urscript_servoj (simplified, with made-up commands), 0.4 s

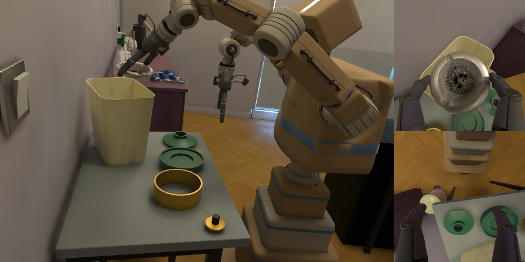R joints 134 2 -104 99 -70 38 99, 341 -61 141, 0 0 -100, 0 100 0, 126, tips 0 -74 146, 0 74 147. L joints 134 6 -117 50 -54 30 -142, 636 109 310, 59 -32 -74, -39 -92 8, 110, tips 0 65 147, 0 -62 147. Torso joints 376. Base. Camera 459 1015 503, -3 -92 -38, -99 -1 10
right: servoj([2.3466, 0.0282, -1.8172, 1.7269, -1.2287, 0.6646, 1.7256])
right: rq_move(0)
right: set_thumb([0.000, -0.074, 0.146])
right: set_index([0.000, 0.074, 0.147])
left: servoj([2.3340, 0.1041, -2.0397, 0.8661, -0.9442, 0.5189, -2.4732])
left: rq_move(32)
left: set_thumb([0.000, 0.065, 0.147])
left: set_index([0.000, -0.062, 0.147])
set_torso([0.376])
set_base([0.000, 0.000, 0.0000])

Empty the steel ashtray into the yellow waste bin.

right: servoj([2.3466, 0.0296, -1.8159, 1.7294, -1.2283, 0.6639, 1.7273])
left: servoj([2.3152, 0.0610, -2.0575, 0.7995, -0.9237, 0.5362, -2.4730])
left: rq_move(61)
left: set_thumb([0.000, 0.055, 0.149])
left: set_index([0.000, -0.048, 0.148])
